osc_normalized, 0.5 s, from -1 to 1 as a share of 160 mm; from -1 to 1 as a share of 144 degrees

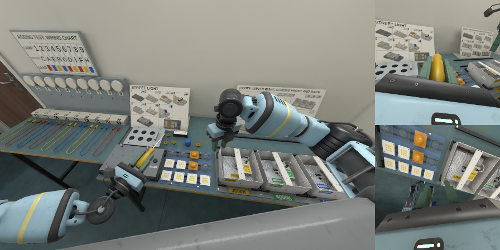R 419 -186 223, 0 0 -100, 25 -97 0, 34. L 431 111 202, 83 -55 2, -55 -83 -11, 27. Base. Head -8 42. Camera 113 -12 637, 74 -10 -67, -14 -99 0

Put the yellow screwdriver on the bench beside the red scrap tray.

[0.125, 0.589, 0.047, 0.000, 0.002, -0.229, 0.38, 0.025, -0.604, -0.057, 0.015, -0.008, -0.070, 0.99, 0.000, 0.000, 0.000, 0.000, 0.000]
